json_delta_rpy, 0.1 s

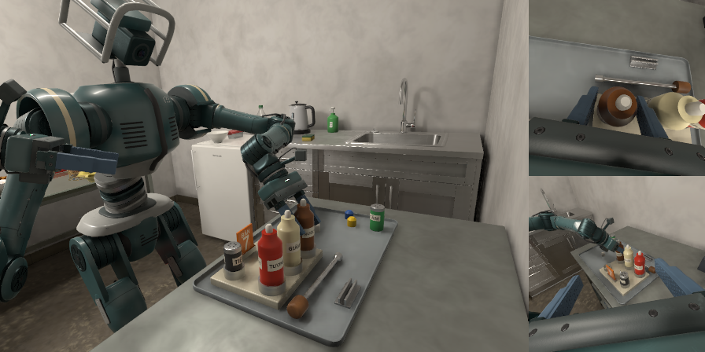R 350 -266 290, 54 79 -29, 84 -54 7, 110. L 564 30 94, 64 -7 -76, -12 -99 0, 56. Base. Camera 832 -538 390, -53 80 -27, 84 54 -6

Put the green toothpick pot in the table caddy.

{"left": {"position": {"x": -1.7, "y": 0.5, "z": 2.5}}}
